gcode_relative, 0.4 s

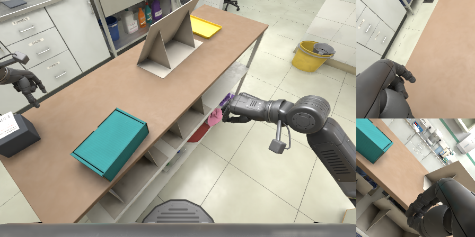R 383 -164 994, 28 19 -94, 50 81 31, 0, tips 15 42 124, 23 51 125, 6 50 125, -10 41 60, -22 41 55. L 486 515 988, -17 -10 -98, -94 -28 19, 51, tips 15 -1 125, 15 -92 126, 6 -43 75, -10 -40 66, -21 -39 60. Base. Head 0 55. Camera 64 1 1454, 57 0 -82, 0 -100 0

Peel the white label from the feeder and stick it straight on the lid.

T1 G91 G1 X0.0 Y0.4 Z0.1
T2 G91 G1 X-15.7 Y80.6 Z-4.6 A-0.7 B4.3 C11.9 S43.0
T2 M100 (thumb) -0.4 -4.0 -5.9
T2 M100 (index) -0.1 4.2 -8.2
T2 M100 (middle) 0.0 -0.4 -0.3
T2 M100 (ring) 0.7 -0.9 -0.1
T2 M100 (little) 0.3 0.0 -0.2
